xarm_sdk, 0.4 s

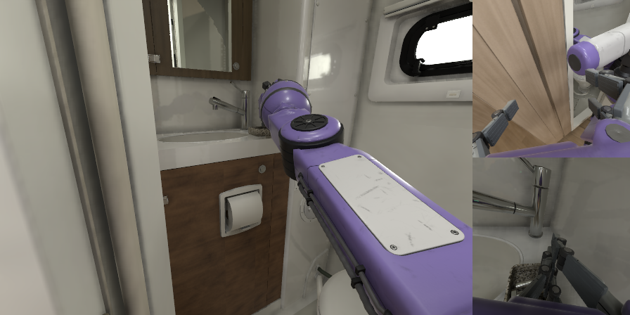R 969 -570 66, 86 -35 -38, -38 -93 0, 0. L 306 226 132, 55 -70 -45, -78 -62 0, 128. Camera 259 -45 129, 84 -47 -26, -48 -88 0
right.set_servo_cartesian([968.6, -570.1, 65.7, 179.6, -67.8, -21.8])
right.set_gripper_position(0)
left.set_servo_cartesian([306.1, 225.6, 132.1, 179.7, -63.1, -51.3])
left.set_gripper_position(850)

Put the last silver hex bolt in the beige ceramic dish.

right.set_servo_cartesian([964.2, -566.8, 76.9, 179.7, -67.9, -21.7])
right.set_gripper_position(266)
left.set_servo_cartesian([306.2, 226.1, 131.9, 179.7, -63.1, -51.2])
